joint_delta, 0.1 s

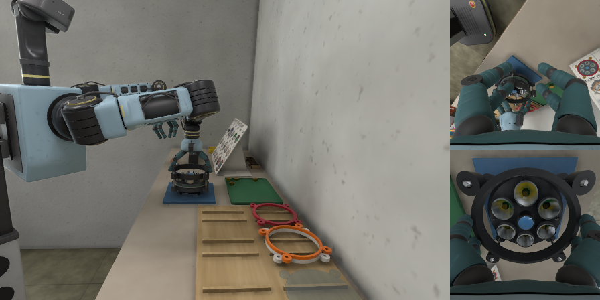R joints 108 37 -115 94 -76 75 101, 503 -164 107, -1 -1 -100, -65 76 0, 112, tips 19 -79 123, 19 81 122, -19 81 122, -19 -79 123. L joints 98 19 -87 62 -74 89 39, 571 56 212, -2 -25 -97, 100 -10 0, 36, tips 18 26 130, 19 -26 131, -19 -26 131, -19 26 131. Torso joints 703. Base. Camera -219 -827 422, 80 55 -23, 58 -81 5

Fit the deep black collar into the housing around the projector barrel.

R474496488497480472505500t500510505i500484507m500488506r500511505 L500500500500500500500501t500500500i500500500m500500500r500500500 B500500500
